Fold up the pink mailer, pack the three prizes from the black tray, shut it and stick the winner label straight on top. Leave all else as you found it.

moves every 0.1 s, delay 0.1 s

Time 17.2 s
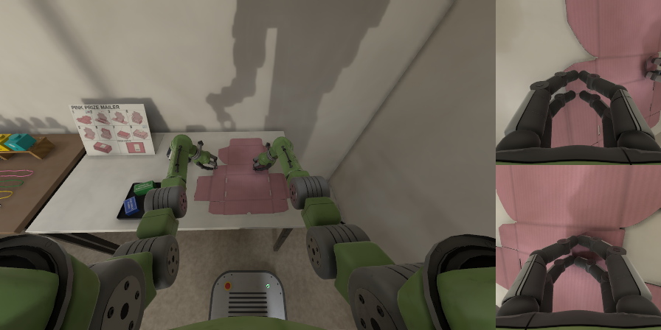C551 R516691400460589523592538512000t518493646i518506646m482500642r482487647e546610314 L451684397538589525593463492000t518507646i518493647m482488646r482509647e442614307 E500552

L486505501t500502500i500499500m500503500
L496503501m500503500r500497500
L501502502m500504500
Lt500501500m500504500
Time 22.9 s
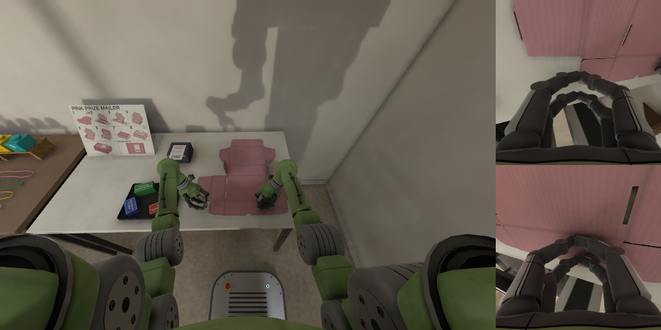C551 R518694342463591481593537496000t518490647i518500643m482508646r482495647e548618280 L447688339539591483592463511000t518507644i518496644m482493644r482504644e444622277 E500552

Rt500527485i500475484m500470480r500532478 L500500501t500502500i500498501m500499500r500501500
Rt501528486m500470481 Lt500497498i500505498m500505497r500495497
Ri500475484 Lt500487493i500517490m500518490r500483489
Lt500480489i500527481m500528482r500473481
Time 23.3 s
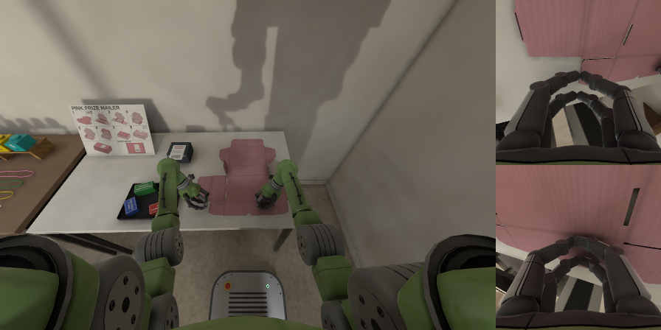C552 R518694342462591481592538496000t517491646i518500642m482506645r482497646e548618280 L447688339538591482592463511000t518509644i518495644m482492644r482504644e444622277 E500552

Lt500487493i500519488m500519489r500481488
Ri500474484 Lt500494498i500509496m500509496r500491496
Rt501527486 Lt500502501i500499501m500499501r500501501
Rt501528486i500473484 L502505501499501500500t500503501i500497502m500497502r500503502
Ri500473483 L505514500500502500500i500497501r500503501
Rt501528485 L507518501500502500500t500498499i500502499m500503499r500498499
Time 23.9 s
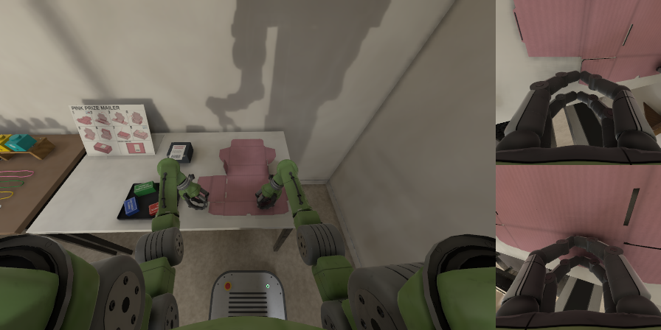C552 R518694342462591482592538497000t517491647i518500643m482506645r482497646e548618280 L448689339538591482592463511000t518509645i518495645m482491644r482505644e444622278 E500552

L508514501t500488495i500516491m500517492r500484491
L512508501t500480489i500527482m500528483r500473482
L518503501t500484491i500523485m500524485r500476484
L518502500t500491495i500514492m500514492r500485492
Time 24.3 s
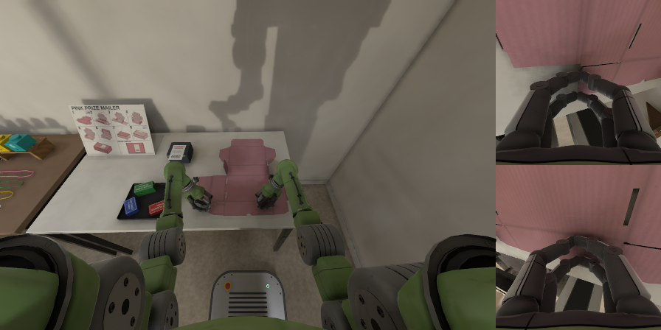C552 R518694342462591482592538497000t517491647i518500643m482506645r482497646e548618280 L451694339538591481592463509000t518507643i518496643m482493643r482504643e445624278 E500552

L514502499t500488494i500524487m500521488r500478487
R499512495497500499500 L510499499t500486492i500530483m500526484r500473483
L509495499t500486492i500532482m500527484
L509490500t500487493r500473483
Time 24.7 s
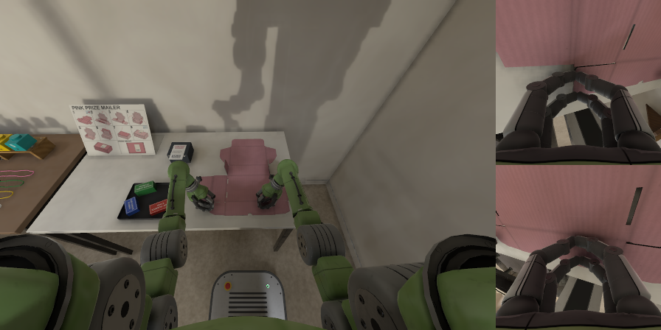C552 R519694342463591482593537496000t517492647i518500644m482506645r482497646e549618280 L455693339537591482593464510000t518501641i518491645m482493643r482503643e447624277 E500552

R499512495 L510486500500501499500t500489494i500533482m500527485r500474484
L513483500500501501500t500493496i500528486m500522489r500478489
L518481500500502505500t500498499i500522491m500515494r500485494
L524480500499503508500t500504502i500512497m500505499r500495499
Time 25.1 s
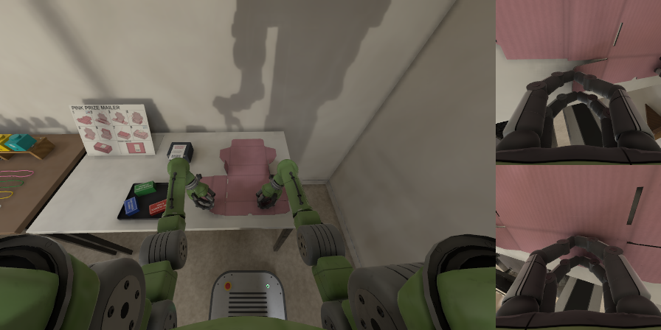C552 R519694343463591482593537496000t517492647i518500644m482506645r482497646e549618280 L456687339535592482594466510000t518500642i518489646m482494644r482503644e448621276 E500552

L530481500499504510500t500507503i500508499m500501500r500499500
L535485500499504508500t500504502i500513496m500504498r500496498
L539492500498503503500t500501501e511497503
L540500499498501497500i500520494
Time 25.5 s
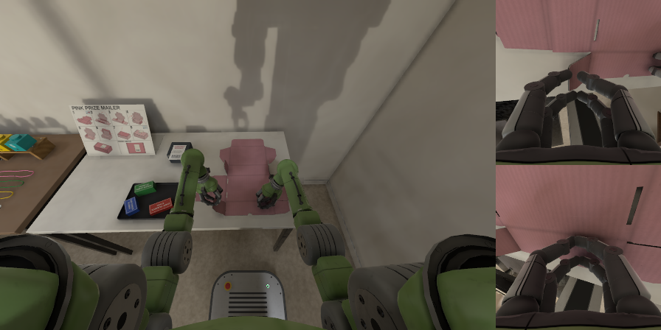C551 R519694343462591482593538496000t517492647i518500644m482506645r482497646e549618280 L464677340519597482598482507008t518506644i518481649m482492645r482505645e452617275 E500552

L539511499498500492500t500498499i500519495m500506497r500495497
L532517501498500490500t500497499i500503501m500504498r500497498
L526521501498499490500t500497499i500497503m500501500r500500499
L520524500498498491500
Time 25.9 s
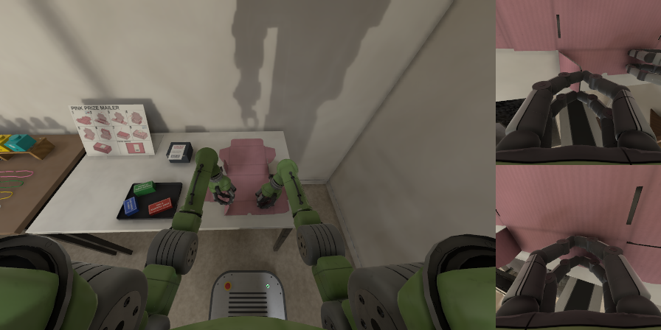C551 R518694343462591482592538496000t518492647i518500644m482506645r482497646e548618280 L479677340525595482597475506000t518511646i518500643m482492645r482505645e455617276 E500552

L514523500500498491500t500494498i500503499m500505498r500495498
L509523500500499493500r500494498
L505520500i500505498m500506498r500493498
L502518501500499499500t500493497i500506497m500508497r500492497
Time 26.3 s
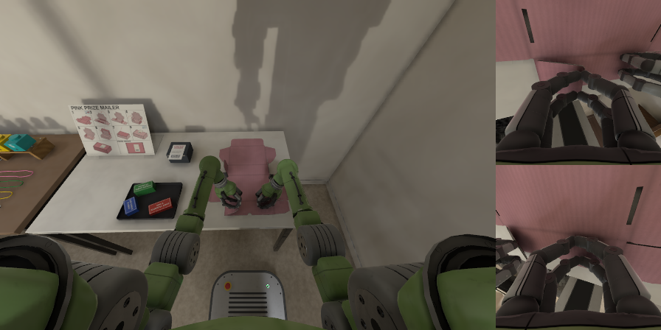C552 R518693343462591482592538496000t518492647i518500644m482506645r482497646e548618280 L487687340537591481593464509000t518509646i518497645m482492645r482505645e455621276 E500552

L499517500i500507496m500509496r500490496
R499505494 L496516500t500491496i500509496m500511495r500489495
R499490493497501498500 L495520499t501490496i500509497m500512495r500488495
R508477494 L496523498498500501500t502488496i500509496m500514494r500487494
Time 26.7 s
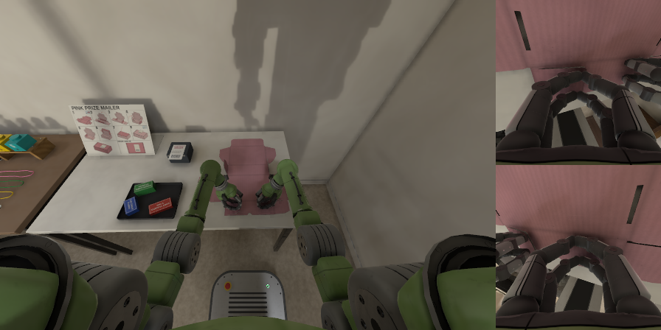C551 R518694342462591482593538496000t518492647i518500644m482506645r482497646e548618280 L487691341539591483592462508000t517510646i518499643m482492645r482504645e455623277 E500552

R527471500499501500500 Lt503486495i500509496m500515493r500485493
R545480502 L498522497t503484494i500510495m500517492r500484492
R555491504 Lt503483494i500511494m500518492r500482491
R556500504e516499505 Lt503482493m500519490r500481490
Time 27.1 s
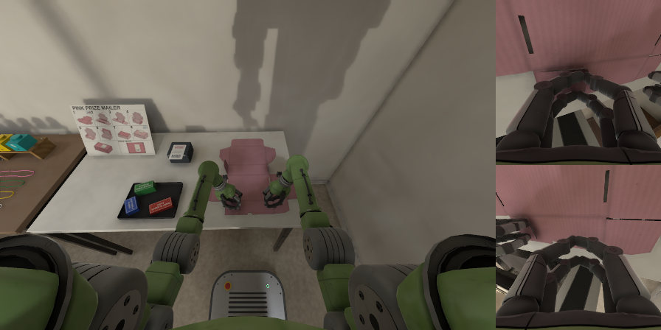C551 R529683341462591482593537494000t518492647i518501644m482506645r482497646e551614278 L487692342541590485591460507000t516513646i518501643m482493645r482503645e454624277 E500552

R552506504e515504507 Lt503481493i500512493m500520490r500480489e502504503
R543510504 Lt503480492i500513492m500521489r500479488
R534510504t500522488i500479487m500477487r500525485 Li500515491m500523488r500478487
R523508503t500515493i500488494m500487494r500515492 Lt504479491m500524487r500477486
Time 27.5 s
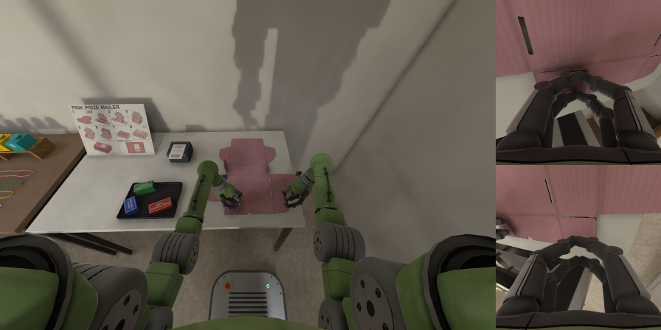C551 R551684341462590481592538494000t518492647i518501644m482506645r482497646e557613280 L486691342541590485591459506000t515512646i518502643m482493646r482503645e454623277 E500552

R510505503t500507497i500498499m500497499r500505498 Lt504478491i500517490m500525486r500476486
R502502503t500505498i500501500m500499500r500502499 Lt504477491i500517489m500526485r500475485
R499502503499500499500m500499499 Lt504477490i500518488m500527484r500474484
Rt500504497r500503498 Lt504476489i500519487m500528483r500473482
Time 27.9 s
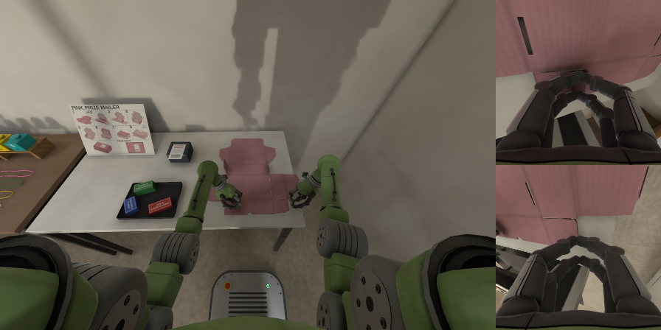C551 R557686341462591481593537494000t518492647i518504645m482508646r482496646e560614281 L486691342541590485591460506000t515512646i518502642m482493645r482503645e454623277 E500552

Lt504475489i500520487m500529483r500472482
Lt504474488i500521486m500530482r500471481
Li500521485m500530481r500470480
R499502505 Li500521485
R499503506 Lr500471480
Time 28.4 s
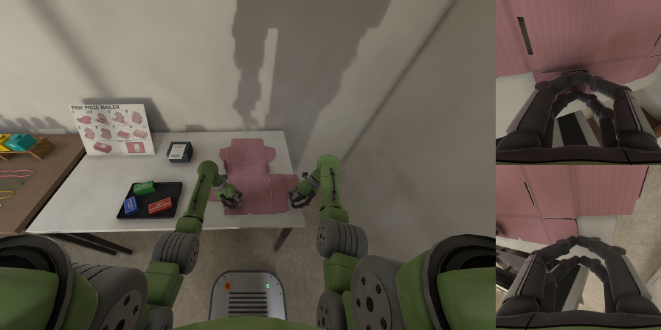C551 R557686341463591480593537494000t518492647i518504645m482509645r482495646e560614282 L486691342541590485591460506000t515512646i518503642m482493645r482503645e454623277 E500552

Lt504475488i500520485m500529481r500472480
Lm500528481
Lt504476488i500519486r500473481
Li500518486m500527481r500474481
R499503504t500504498i500499499 Lt503477488m500526482
R498512505 Lt503478488i500517486m500525482r500475481
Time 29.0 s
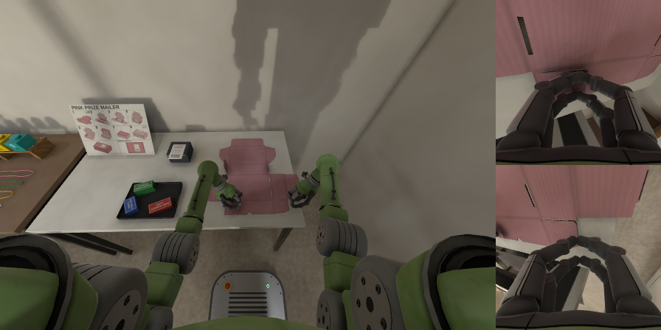C551 R557686341463591480593537494000t518492647i518504645m482509645r482495646e560614282 L486691342541590485591460506000t515512645i518503641m482493645r482503644e454623277 E500552

R497519505500499500500 Lm500524482r500476481
R494518504t500503498i500499500 Lt503479489i500516487m500524483r500477482
R491512503 Li500515488m500523484r500478483
R484506502 Lt503480490i500514489m500522485r500479484
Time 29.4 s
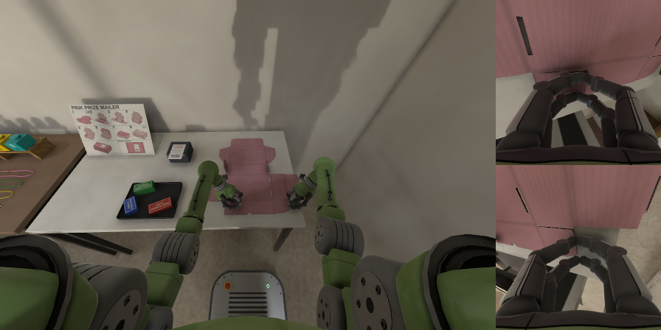C551 R555692342463591480593537494000t518492646i518505644m482509645r482495646e560616283 L486691342541590485591460507000t515512643i518503640m482493643r482503642e454623277 E500552

R480502501 Lm500521485
R486501501t501505499i500497500m500496499r500505498 Lt503481491i500513489r500479485
R491502501t501507497i500487495m500491496r500510495 Lt502483492
R493499500t500515493i500472486m500479489r500521487 Li500513490m500521487r500480486
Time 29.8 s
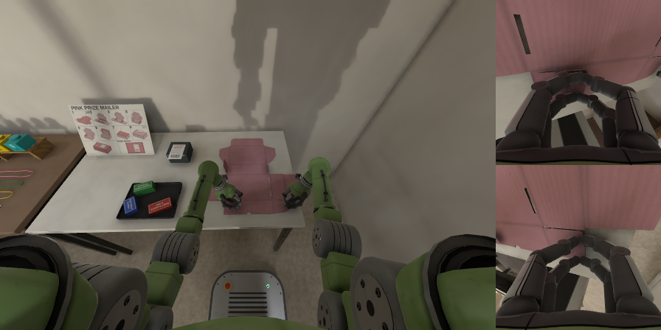C551 R551692343464591481593536494000t518496645i518512647m482508645r482496646e557616282 L486692342540590485592460507000t516511642i518502639m482493641r482503641e454623277 E500552

R493494500t500520488i500462477m500471481r500530479
R492488501499499500500t500517490r500529480 Lt502484493
R490485501499499499500t500508495i500471485m500481489r500520488
R485482501499498496500t500500499i500480492m500491496r500510495
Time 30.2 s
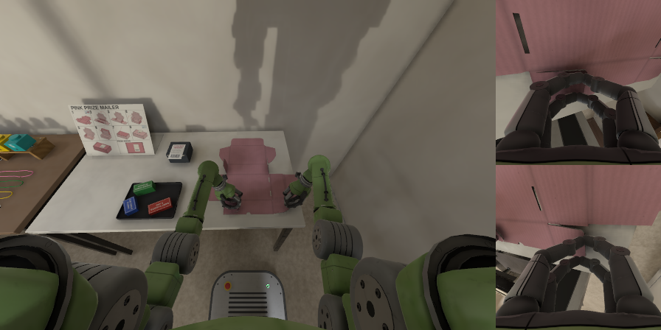C551 R550687342465592481594535494000t519503642i518512647m482507644r482497645e556615281 L486692342540590485592461507000t516510641i518501638m482493641r482503641e453623276 E500552

R479480501499497493500t500493503i500490498m500502501r500500499e489493494
R473481501500497490500i500490497m500502500
R467484500499497490500r500500499
R463489500t500502500i500482494m500496498r500504498
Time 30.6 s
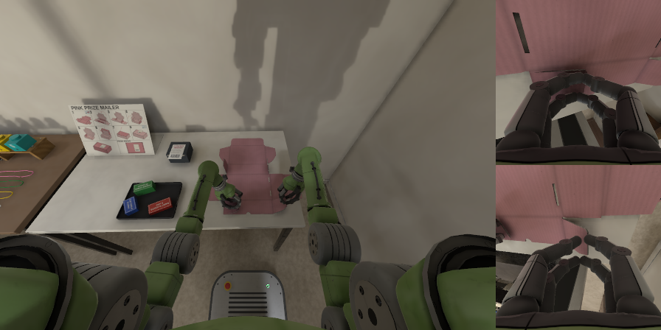C551 R543678342479596481598521497005t519497644i518518649m482509645r482495645e552611279 L486692342540590485592461507000t516511641i518501638m482493641r482503641e453623277 E500552

R462497500i500479493
R461508500498499506500t500504499i500480494m500494498r500505498
R465516501498500509500t500501499i500494500m500499500r500501500
R472522501498501510500i500498501 Li500513492
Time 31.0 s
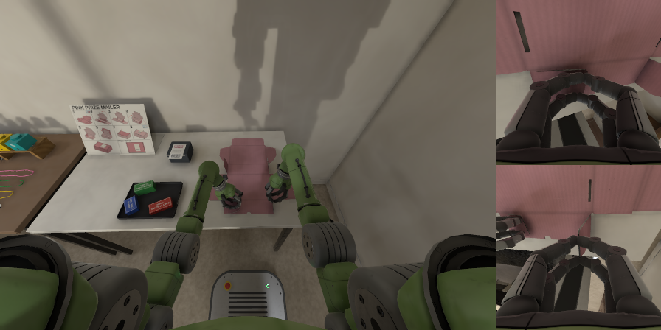C551 R528674342478596481598522498000t519493647i518503644m482508644r482496644e548608279 L487692342540590485592460507000t516511641i518501638m482493641r482503641e454624277 E500552

R478525501498502509500i500500501r500501500 Li500513492
R484526501498502509500
R489524502499502508500t500509497i500494498m500495498r500506498
R494522502i500493497m500493498r500507497
